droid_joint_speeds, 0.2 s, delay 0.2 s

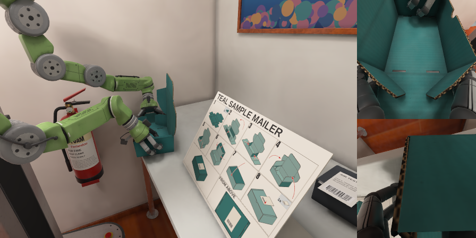R joints -44 -30 54 67 -5 -82 -13, 462 17 27, 58 -5 -81, 9 100 0, 5, tips 18 -14 128, 18 8 126, -18 7 129, -18 -14 127. L joints 30 6 49 21 84 -130 11, 466 248 20, -7 -71 -70, -100 10 0, 126, tips 18 87 138, 18 -91 136, -18 -85 140, -18 85 140. Torso joints 734. Base. Camera 375 -710 490, 22 88 -42, 96 -27 -7

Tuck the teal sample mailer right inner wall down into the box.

[0.00, 0.01, -0.02, -0.01, -0.02, 0.04, 0.00, 1.00, 0.000, 0.000, 0.000, 0.000, 0.000, 0.000, 0.000, 0.000, 0.000, 0.000, 0.000, 0.000, 0.00, 0.00, 0.00, 0.00, 0.00, 0.00, 0.00, 0.00, 0.000, 0.000, 0.000, 0.000, 0.000, 0.000, 0.000, 0.000, 0.000, 0.000, 0.000, 0.000, 0.000, 0.000, 0.000, 0.00]
